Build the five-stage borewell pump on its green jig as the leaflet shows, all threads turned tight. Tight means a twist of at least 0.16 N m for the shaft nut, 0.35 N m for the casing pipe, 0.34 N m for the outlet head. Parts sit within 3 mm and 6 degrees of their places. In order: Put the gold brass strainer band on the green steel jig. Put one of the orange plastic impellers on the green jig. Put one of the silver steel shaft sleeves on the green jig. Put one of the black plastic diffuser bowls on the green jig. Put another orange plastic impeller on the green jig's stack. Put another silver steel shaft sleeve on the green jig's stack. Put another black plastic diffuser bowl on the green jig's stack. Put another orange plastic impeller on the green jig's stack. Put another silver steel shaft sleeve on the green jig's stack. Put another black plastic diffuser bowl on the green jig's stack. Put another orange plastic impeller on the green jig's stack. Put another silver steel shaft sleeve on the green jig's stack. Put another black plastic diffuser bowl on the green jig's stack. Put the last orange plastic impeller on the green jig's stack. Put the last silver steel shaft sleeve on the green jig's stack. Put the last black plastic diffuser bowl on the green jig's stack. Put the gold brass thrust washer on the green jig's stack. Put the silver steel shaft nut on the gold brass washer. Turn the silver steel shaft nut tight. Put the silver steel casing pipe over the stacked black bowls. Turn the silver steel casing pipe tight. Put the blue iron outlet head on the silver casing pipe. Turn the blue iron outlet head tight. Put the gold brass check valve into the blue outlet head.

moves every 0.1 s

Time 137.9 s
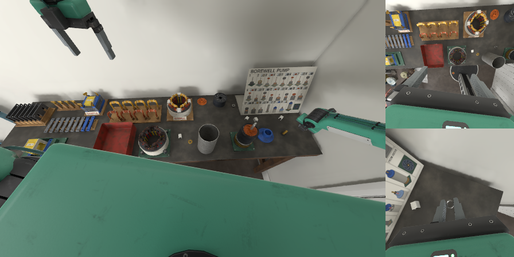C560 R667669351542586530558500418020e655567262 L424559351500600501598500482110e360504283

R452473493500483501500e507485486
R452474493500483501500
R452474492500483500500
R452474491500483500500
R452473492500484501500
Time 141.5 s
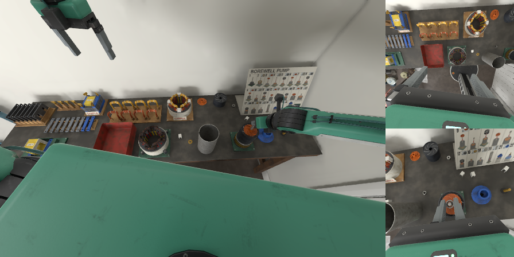C560 R579636337495586551600500510020e655555264 L424559351500600501598500482110e360504283

R500505499
R500505498
R500503498
hold
hold
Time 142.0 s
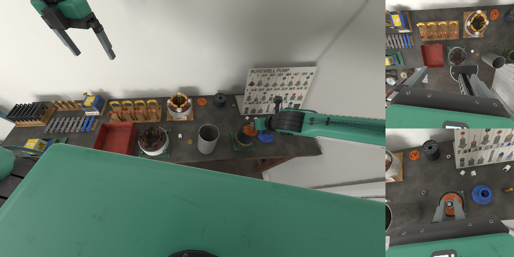C560 R579638337495586551600500510020e655556264 L424559351500600501598500482110e360504283

R500507499
R500515499
R500517499
R500514499
R500509498
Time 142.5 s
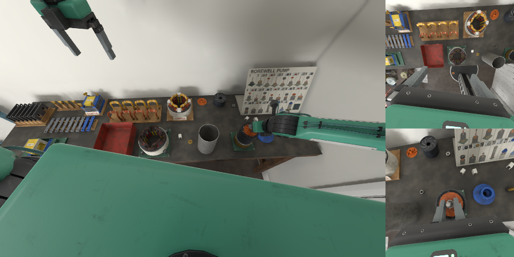C560 R579644337495586551600500510020e655559266 L424559351500600501598500482110e360504283

R500506499
R500502499
hold
hold
R500500499500500500500
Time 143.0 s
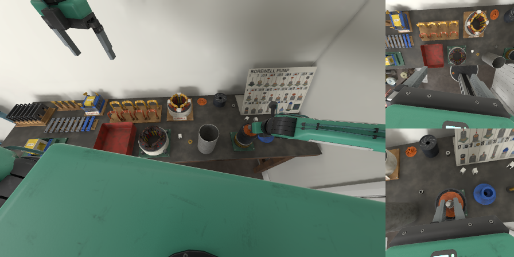C560 R579645338495586552600500510020e654560266 L424559351500600501598500482110e361504283

hold
hold
hold
R500499499
hold
hold
hold
R500499499500500500511
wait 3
